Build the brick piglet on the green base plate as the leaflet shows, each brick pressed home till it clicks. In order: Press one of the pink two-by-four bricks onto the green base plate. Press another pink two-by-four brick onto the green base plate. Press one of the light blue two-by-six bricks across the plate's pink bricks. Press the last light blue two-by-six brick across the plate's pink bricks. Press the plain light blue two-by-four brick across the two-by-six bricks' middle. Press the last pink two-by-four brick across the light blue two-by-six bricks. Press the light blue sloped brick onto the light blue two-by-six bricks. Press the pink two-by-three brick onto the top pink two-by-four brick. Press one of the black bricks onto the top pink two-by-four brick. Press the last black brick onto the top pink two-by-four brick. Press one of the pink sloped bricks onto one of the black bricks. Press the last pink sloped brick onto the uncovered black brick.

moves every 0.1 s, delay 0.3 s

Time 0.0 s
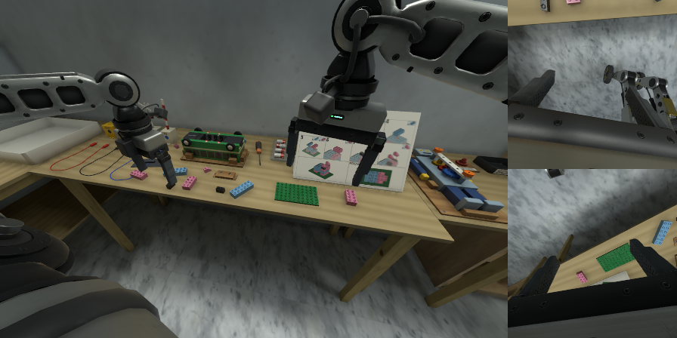C537 R528548313500600500411500546110e581511268 L431571336500600500589500454110e381514283 E528538

hold
L500500501
L500502505
L501505511501499499500e501513508
L503508518e502523514
L505511525501499498500e505529520
L508514529501498498500e509533524
L511517530e512536526
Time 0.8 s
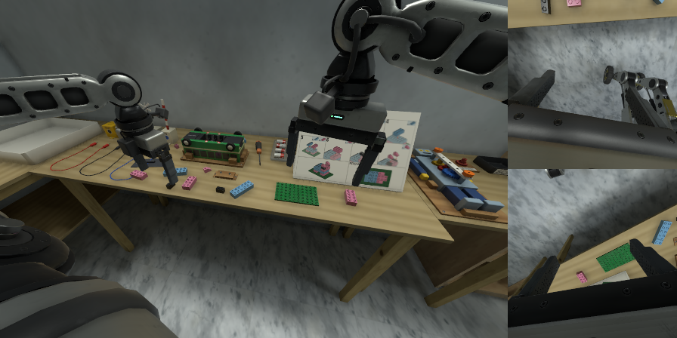C537 R528548313500600500411500546110e581511268 L431572339501600501589500455110e382519286 E528538

L514518529500499500500e517536527
L517517527500499501500e521530527
L519515523500499502500e523526525
L519513519500499502500
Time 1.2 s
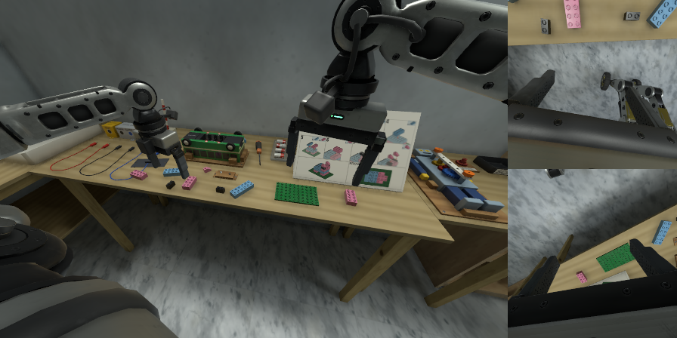C537 R528548313500600500411500546110e581511268 L435578351503600501590498456110e387534297 E528538

L516510514
L511506509500500501500
L505503505
hold
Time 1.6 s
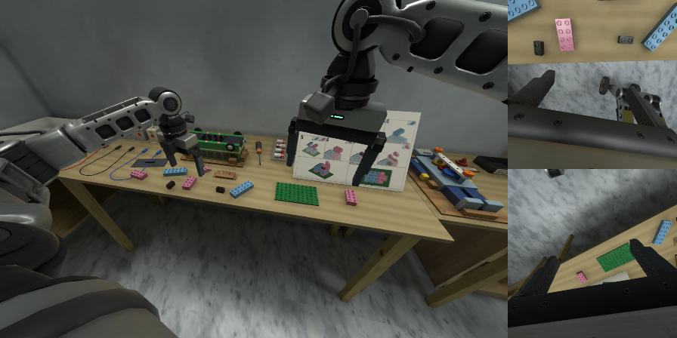C537 R528548313500600500411500546110e581511268 L442584360501600500591499458110e396543307 E528538

L500500500
hold
hold
R509497506500505500500e502493497
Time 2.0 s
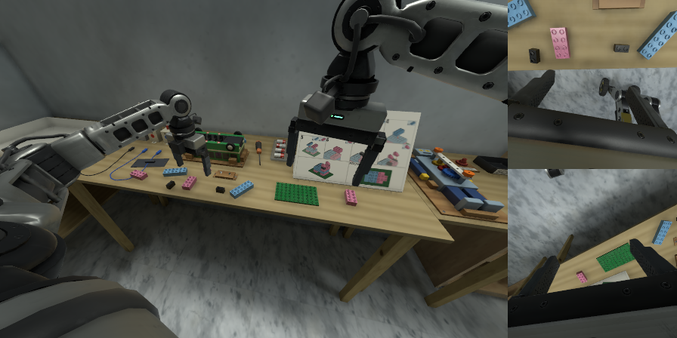C537 R528548313500600500411500546110e581511268 L444586362500600500591500458110e398545308 E528538

R520494512500511500500e504488494
R533491519500518500500e506490493
R540489524500523500500e504493495
R544487527500525500500
R545487527500525500500
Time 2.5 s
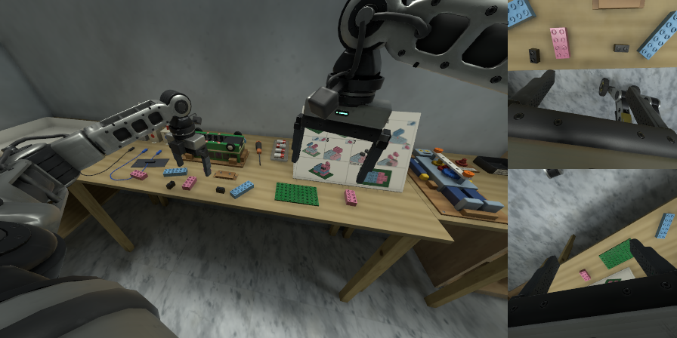C537 R533546316500600500417500556110e583508266 L444586362500600500591500458110e398545308 E528538

R545489527500525500500
R543493526500524499500
R533501520501520499500
R521507513501514499500
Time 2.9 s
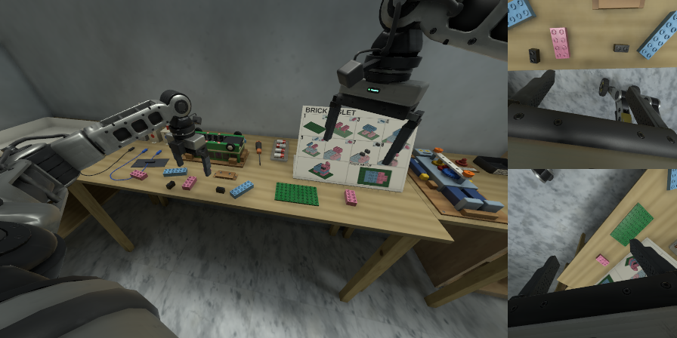C537 R550542327499600500439500579110e582506265 L444586362500600501591500457110e398545308 E528538

R511507507500507499500
hold
hold
R499500500501500500500
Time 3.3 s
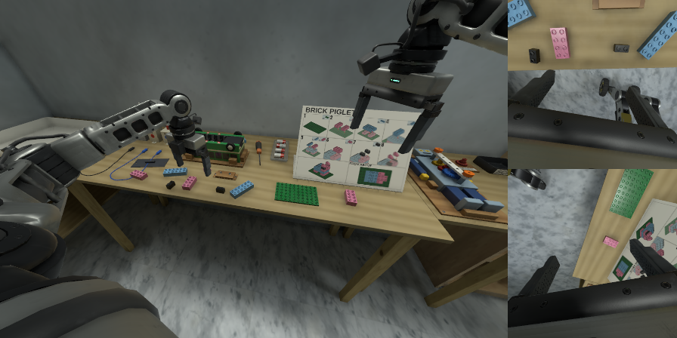C537 R565542336500600500466500594110e578507268 L444586362500600500591500458110e398545308 E528538

hold
hold
B501500501
B507500508
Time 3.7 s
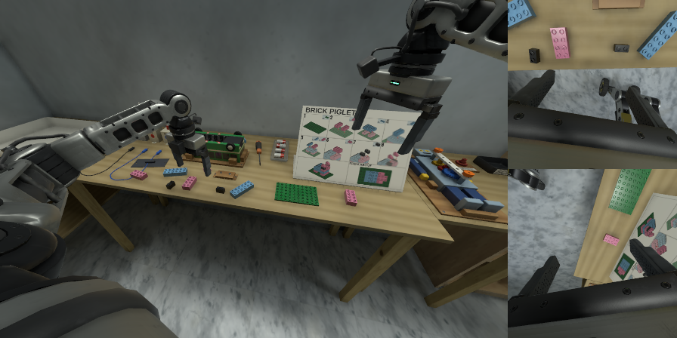C537 R565542336500600500467500594110e578507268 L444586362500600500591500458110e398545308 E528538

B520500521
B534501537
R500502503 L499502502 B547502550
R499502502 B555503559
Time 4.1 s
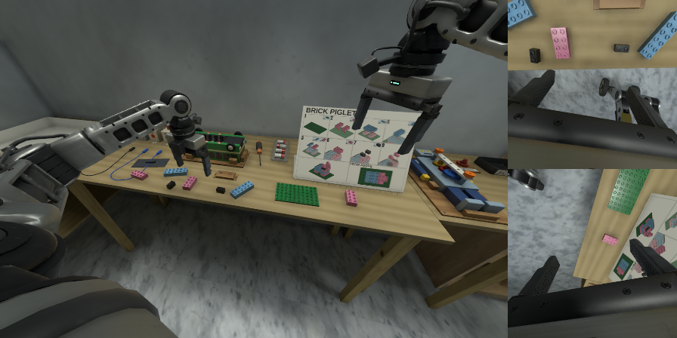C537 R565542336500600501467499594110e579507271 L444586362500600501591500457110e398545309 E528538

B561504565
R499501501 L500500500 B562504567
R499500501 B560504565
B554503559
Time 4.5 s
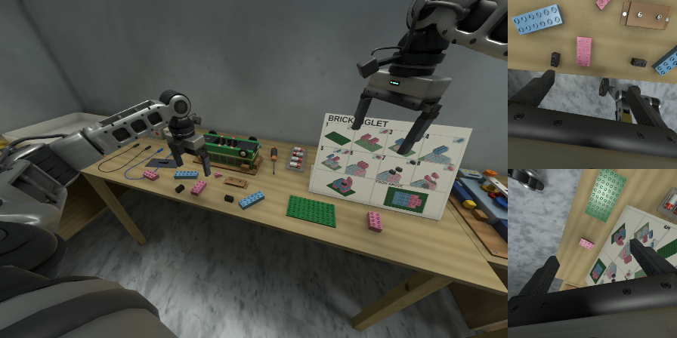C537 R565542336500600500467500594110e578507273 L444586362500600501591500458110e397544308 E528538

B544502549
R500499499 B532501536
L500499499 B519501521
R501499498
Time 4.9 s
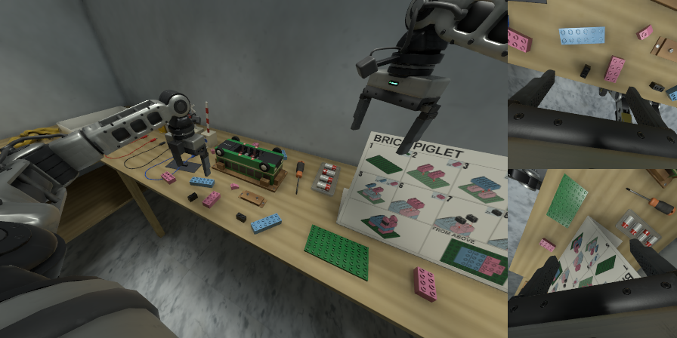C537 R564542336500600500466500594110e578507271 L444586362500600500591500458110e397544308 E528538

R501499498 L501499499
L501499499
hold
hold
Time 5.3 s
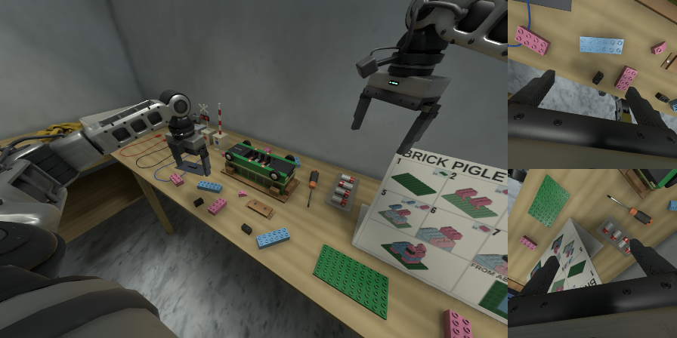C537 R565542336500600500467500594110e578507267 L444586362500600500591500458110e398545307 E528538

hold
hold
R503499499500507500500 L507505494500501500500
R507498498500516500500 L515511488500503500500
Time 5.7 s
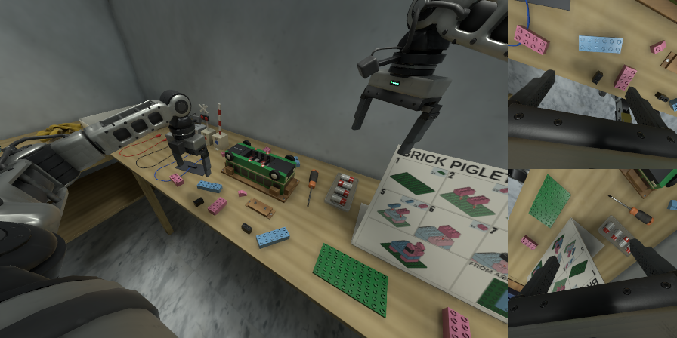C537 R565542336500600500466500594110e578507268 L444586362500600500591500458110e398545308 E528538

R512497496500525500500 L524517481500505500500
R515496495500531500500 L530521476500505500500
R517496495500534500500 L533526474499506500500
R517496495500535500500 L530528476499506500500
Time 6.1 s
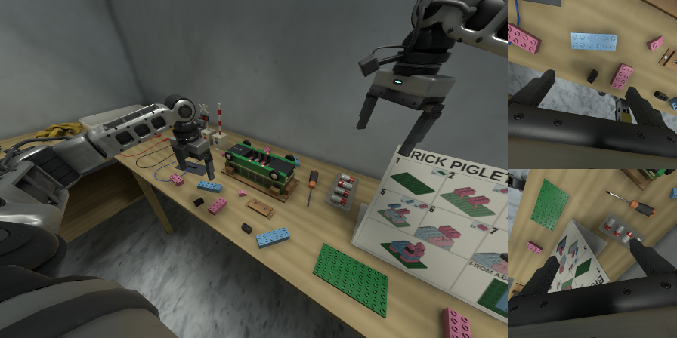C537 R568541335500600500487500599110e580506267 L450590358500600501589500454110e399546308 E528538

R516496495500536500500 L521526483500505500500
R516496494500536500500 L512521491500504500500
R517497494500535500500 L505512496
R517499495500535500500
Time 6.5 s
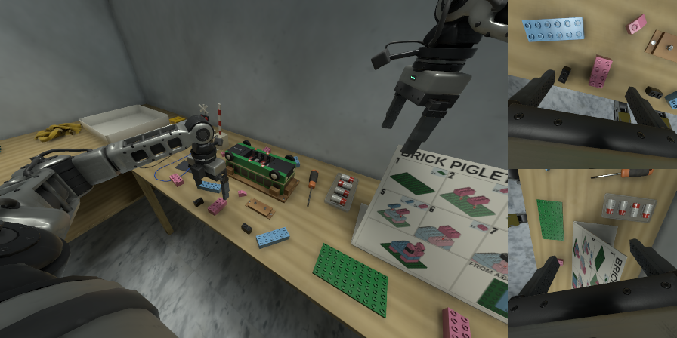C537 R574540333500600500538500592110e583505264 L462601348500600500585500447110e402552309 E528538

R516502495500535500500
R514505495500534500500
R510508497500528500500
R504508499500520500500
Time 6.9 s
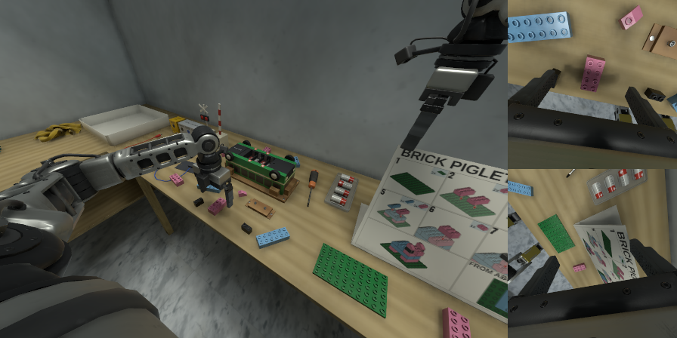C537 R581539331500600500575500566110e586505262 L464604347500600500584500445110e403554309 E528538

R501505500500511500500
L500500500
hold
hold
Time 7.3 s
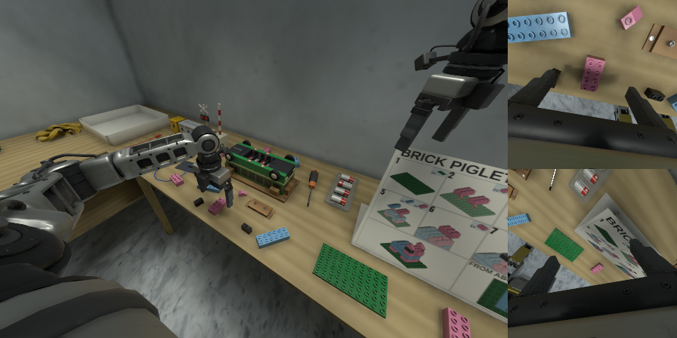C537 R584542330500600500594500534110e590506260 L464604347500600500584500445110e403554309 E528538

L500506500500500500460
L500512500500500500460
L499518499500500500460
L499521500500500500472
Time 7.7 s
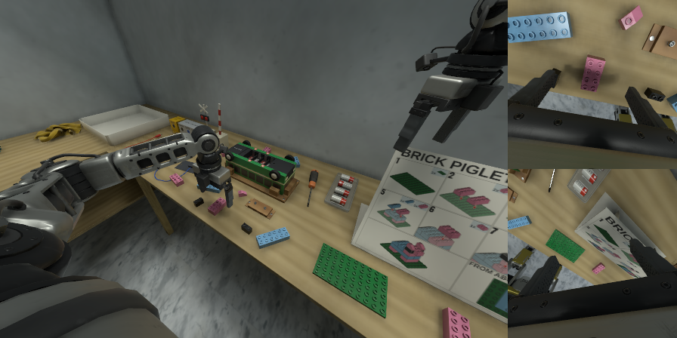C537 R584542330500600500594500533110e590506260 L464604347500600500584500445110e403554309 E528538

L500520500
L500516500
L500508500
hold
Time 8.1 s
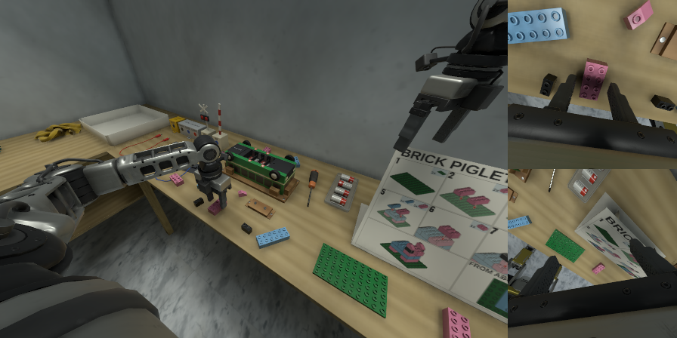C537 R584542330500600500594500533110e590506260 L463613347500600500584500446050e403556308 E528538

hold
L500500500500500500460
L500500500500500500460
L500500500500500500460
hold
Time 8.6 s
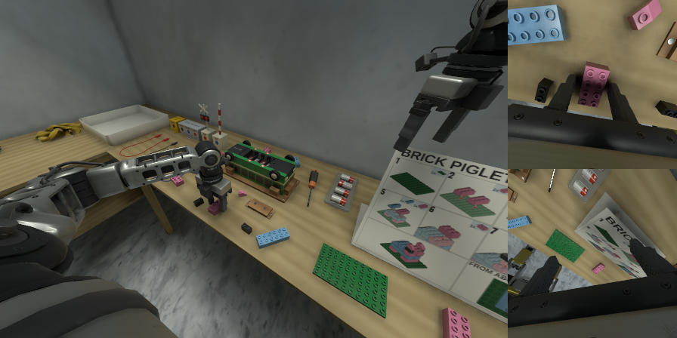C537 R584542330500600500594500534110e590506260 L463615347500600500584500445050e403557308 E528538

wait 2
L500498500
L500488500
L502476499
L513467492
L525466485
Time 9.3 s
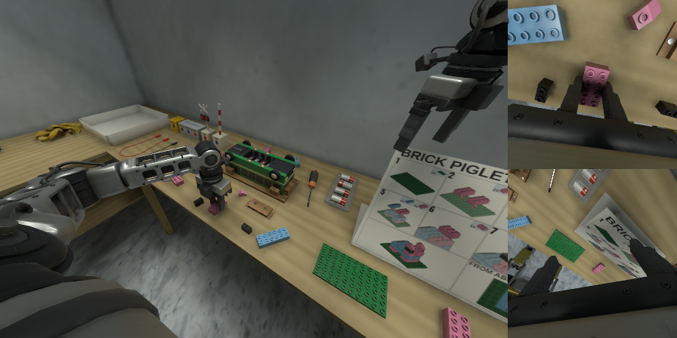C537 R584542330500600500594500534110e590506260 L463614347500600500584500445031e403556308 E528538

L537476478
L544488474
L547496472e535513515
L548499471e536504517
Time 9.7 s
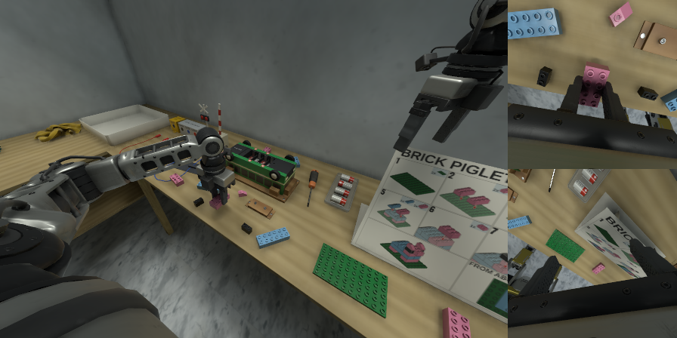C537 R584542330500600500594500533110e590506261 L469603344500600500584500445031e405556310 E528538

L548500471e537496518
L548500471500501499500e539495516
L547501472e543497513
L547501472e546497511
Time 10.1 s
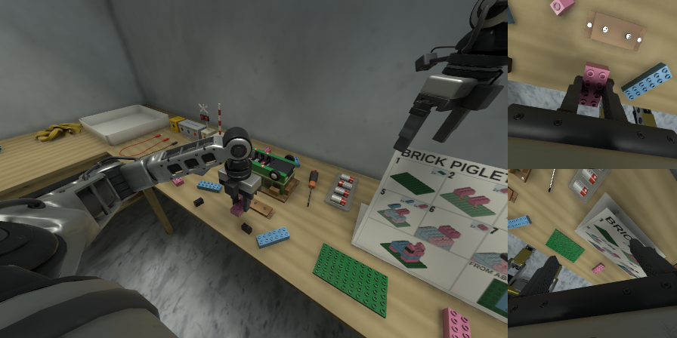C537 R584542330500600500594500533110e590506260 L488599332499600500584500445031e420560317 E528538

L548500471e548496508
L548499471e550496504
L547500471e551493501
L547500472e551493497
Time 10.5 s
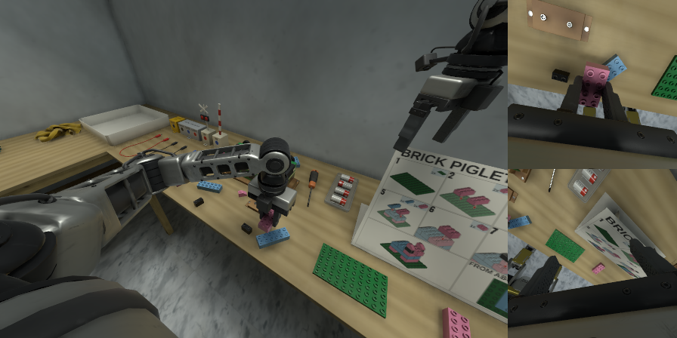C537 R584542330500600500594500533110e590506260 L509600321500600500583500445031e438558323 E528538

L548500472
L548500472
L547500472
L547502471
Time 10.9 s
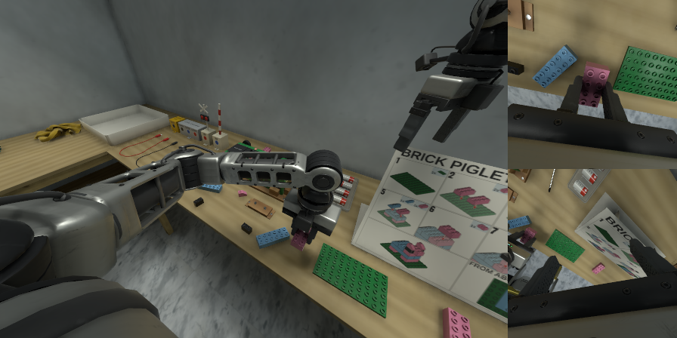C537 R584542330500600500594500533110e590506261 L530600308500600500583500445031e460555324 E528538

L546508472
L542515475
L529522483
L515524491
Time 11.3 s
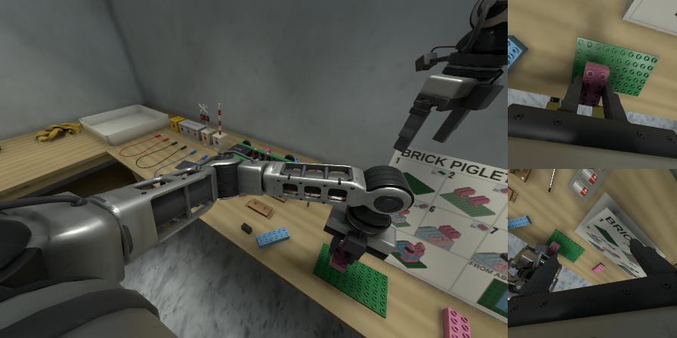C537 R584542330500600500594500534110e590506261 L553600295500600500583500445031e487556314 E528538

L505516498
hold
hold
hold
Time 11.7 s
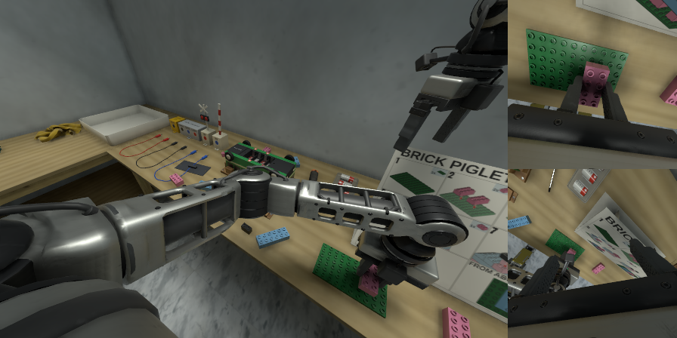C537 R584542330500600500594500534110e590506261 L563609289500600500583500445031e494558307 E528538

L500504501
L500507503
L500508503e501500500
L500507501500499500500e500500500
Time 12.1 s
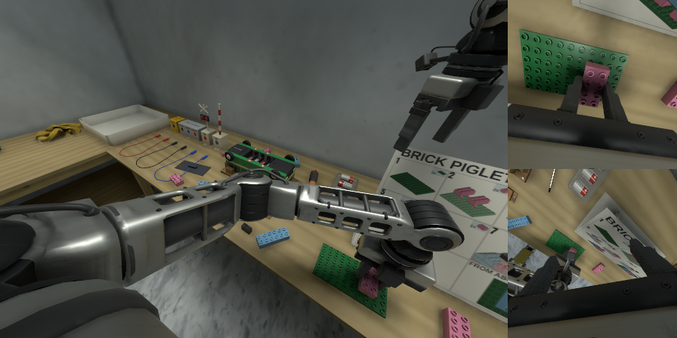C537 R584542330500600500594500534110e590506261 L564610289500600500583500445031e494559308 E528538

Le501499500
hold
L500501500
hold
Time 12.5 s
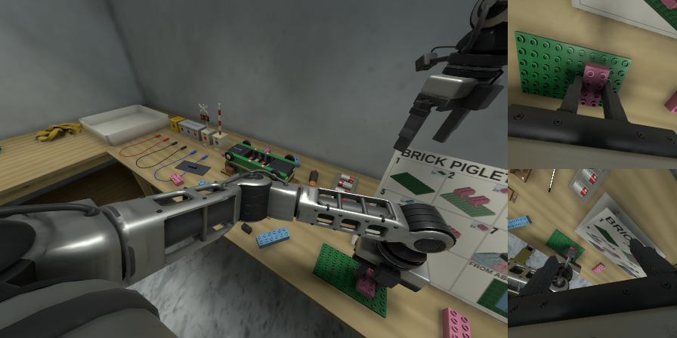C537 R584542330500600500594500533110e590506261 L564613290500600500584500445031e494559307 E528538

hold
L500504500
L500508500
L500512500
L500516500
L500514500
L500513500
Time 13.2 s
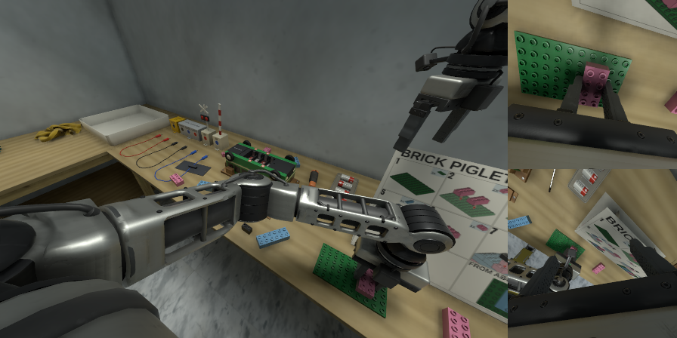C537 R584542330500600500594500534110e590506261 L564613290500600500584500445031e494559308 E528538

L500507500
L500502500
L500501500
hold
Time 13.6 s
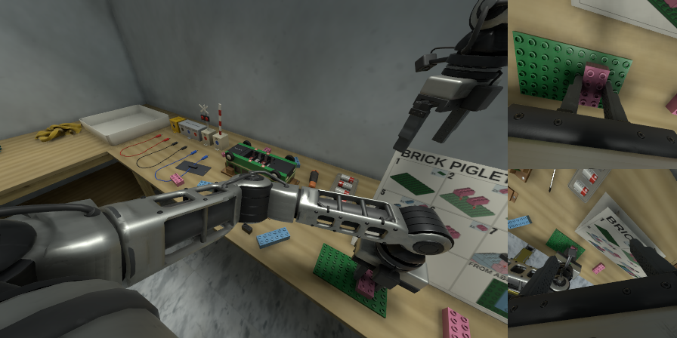C537 R584542330500600500594500533110e590506261 L564614290500600500584500445031e494559307 E528538

hold
hold
L500501500500500501540
L500501500500500501540
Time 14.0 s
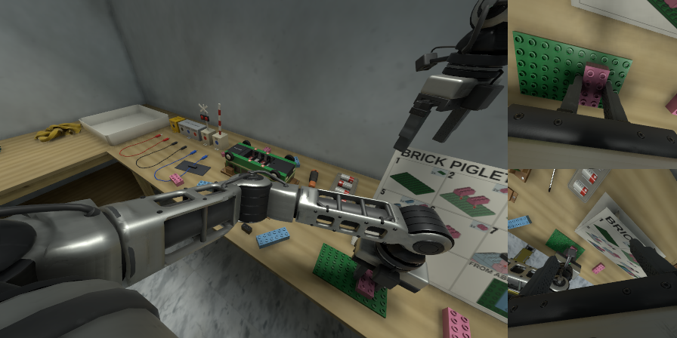C537 R584542330500600500594500533110e590506261 L564613290500600500584500445031e493559307 E528538

L500500500500500500535
hold
hold
hold
